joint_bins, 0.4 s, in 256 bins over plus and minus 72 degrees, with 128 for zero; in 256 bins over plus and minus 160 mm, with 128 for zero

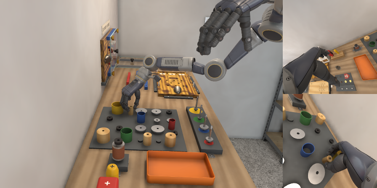R joints 29 44 11 39 25 -62 -63, 602 -438 38, 0 0 -100, 96 28 0, 25, tips 15 27 124, 24 66 126, 6 67 125, -10 41 66, -21 39 59. L joints -59 93 52 97 -75 -97 -33, 506 105 461, 0 0 -100, -100 0 0, 96, tips 15 12 123, 21 -106 124, 4 -106 125, -13 -107 122, -28 -104 102. Torso joints 736. Base. Camera 821 569 574, -24 -88 -41, -97 24 4

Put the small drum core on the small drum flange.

128 128 128 129 128 127 128 11 129 129 127 127 128 128 128 129 128 128 128 128 128 129 127 128 128 128 128 128 128 128 255 128 128 128 128 128 128 128 128 128 128 128 128 128 128 128 128 128 128 128
